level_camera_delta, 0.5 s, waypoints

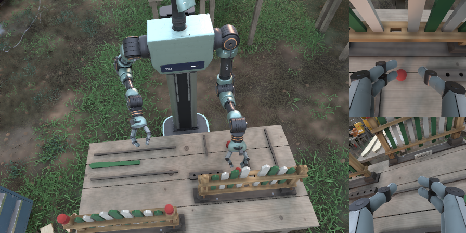R -265 1126 600, 14 48 -86, -97 25 -2, 38, tips 0 -28 145, 12 27 146, -12 26 146. L 241 1193 486, 3 83 -56, -100 2 -2, 37, tips 0 28 145, 12 -27 146, -12 -27 146. Base. Camera 1323, -6 82 56, 100 8 0

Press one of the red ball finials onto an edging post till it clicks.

R500500500t500501500i500500500m500500500 L516544510563494505501t500500500i500500500m500500500 B500500500
